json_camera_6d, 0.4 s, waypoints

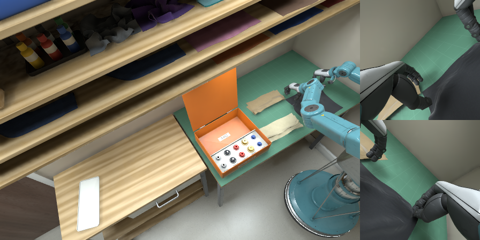R 906 -247 1351, 16 54 83, -44 -71 55, 0, tips 14 36 124, 22 45 124, 6 47 125. L 739 -160 1333, 16 55 82, 44 71 -55, 47, tips 15 -16 125, 21 -78 125, 4 -78 125. Base. Camera 1178, -16 -54 -83
{"right": {"position": [0.906, -0.247, 1.351], "rotation": [-0.882, 0.454, -0.126, -0.444, -0.709, 0.548], "gripper": 0.000, "thumb": [0.014, 0.036, 0.124], "index": [0.022, 0.045, 0.124], "middle": [0.006, 0.047, 0.125]}, "left": {"position": [0.739, -0.160, 1.333], "rotation": [0.882, -0.453, 0.131, 0.444, 0.705, -0.552], "gripper": 0.047, "thumb": [0.015, -0.016, 0.125], "index": [0.021, -0.078, 0.125], "middle": [0.004, -0.078, 0.125]}, "base": [0.000, 0.000, 0.000]}

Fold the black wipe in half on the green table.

{"right": {"position": [0.905, -0.249, 1.346], "rotation": [-0.882, 0.454, -0.126, -0.444, -0.709, 0.548], "gripper": 0.000, "thumb": [0.017, 0.060, 0.115], "index": [0.019, 0.032, 0.117], "middle": [0.005, 0.040, 0.121]}, "left": {"position": [0.739, -0.160, 1.333], "rotation": [0.882, -0.453, 0.130, 0.444, 0.705, -0.553], "gripper": 0.047, "thumb": [0.015, -0.015, 0.125], "index": [0.021, -0.078, 0.125], "middle": [0.003, -0.077, 0.125]}, "base": [0.000, 0.000, 0.000]}
